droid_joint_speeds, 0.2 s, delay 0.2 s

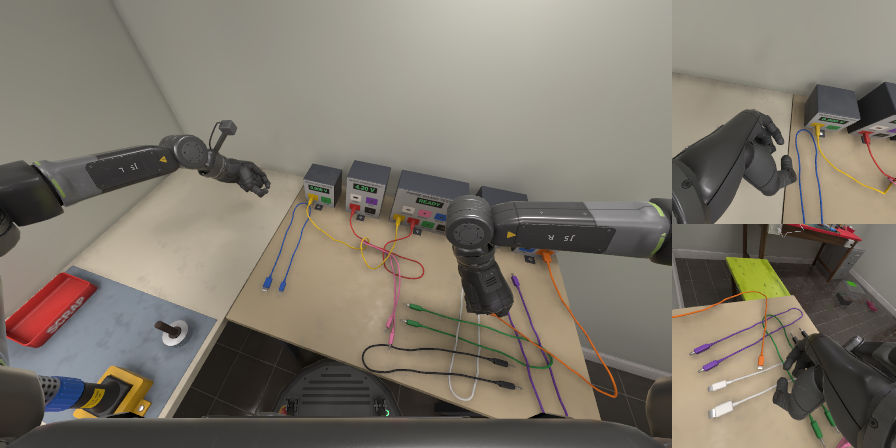R joints 92 56 -112 124 -90 102 52, 286 -312 875, 21 -19 -96, -91 -39 -12, 5, tips 18 33 106, 18 61 108, 6 43 74, -10 40 66, -22 39 59. L joints 91 48 -106 81 -70 39 -135, 566 187 912, -23 -64 -74, -94 -6 34, 9, tips 18 -30 107, 18 -64 108, 7 -44 75, -10 -40 66, -21 -39 59. Torso joints 299. Base. Head 0 50. Camera 86 0 1383, 61 0 -79, 0 -100 0

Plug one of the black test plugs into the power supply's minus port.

[-0.18, 0.23, 0.02, 0.08, 0.19, -0.26, 0.42, 0.95, 0.000, 0.000, 0.000, 0.000, 0.000, 0.000, 0.000, 0.000, 0.000, 0.000, 0.000, 0.000, 0.000, 0.000, 0.000, 0.00, 0.00, 0.00, 0.00, 0.00, 0.00, 0.00, 0.91, 0.000, 0.000, 0.000, 0.000, 0.000, 0.000, 0.000, 0.000, 0.000, 0.000, 0.000, 0.000, 0.000, 0.000, 0.000, 0.000, 0.000, 0.000, 0.00, 0.00, 0.00]
